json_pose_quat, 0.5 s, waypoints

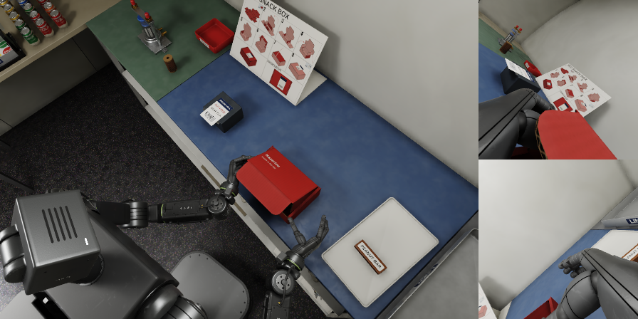R 479 -273 1009, 76 63 -15, 63 -77 -2, 81, tips 12 -10 103, 18 89 104, 4 89 106, -10 90 102, -23 85 87. L 558 -5 970, 90 -44 -4, -44 -90 -3, 0, tips 14 -34 104, 18 -44 105, 3 -44 105, -10 -44 102, -23 -46 91. Base. Camera 223 -360 1979, 27 35 -90, 61 -78 -12
{"right": {"position": [0.479, -0.273, 1.009], "rotation": [0.228, -0.716, -0.248, -0.612], "gripper": 0.081, "thumb": [0.012, -0.010, 0.103], "index": [0.018, 0.089, 0.104], "middle": [0.004, 0.089, 0.106], "ring": [-0.010, 0.090, 0.102], "little": [-0.023, 0.085, 0.087]}, "left": {"position": [0.558, -0.005, 0.970], "rotation": [0.147, 0.700, -0.174, 0.677], "gripper": 0.000, "thumb": [0.014, -0.034, 0.104], "index": [0.018, -0.044, 0.105], "middle": [0.003, -0.044, 0.105], "ring": [-0.010, -0.044, 0.102], "little": [-0.023, -0.046, 0.091]}, "base": [0.000, 0.000, 0.000]}

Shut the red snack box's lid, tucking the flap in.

{"right": {"position": [0.533, -0.247, 1.033], "rotation": [0.394, -0.673, -0.343, -0.524], "thumb": [0.013, -0.011, 0.103], "middle": [0.004, 0.089, 0.105], "little": [-0.023, 0.088, 0.086]}, "left": {"position": [0.558, -0.006, 0.969], "rotation": [0.148, 0.701, -0.174, 0.675], "thumb": [0.015, -0.053, 0.096], "index": [0.017, -0.036, 0.102], "middle": [0.004, -0.036, 0.100], "ring": [-0.010, -0.040, 0.100]}}
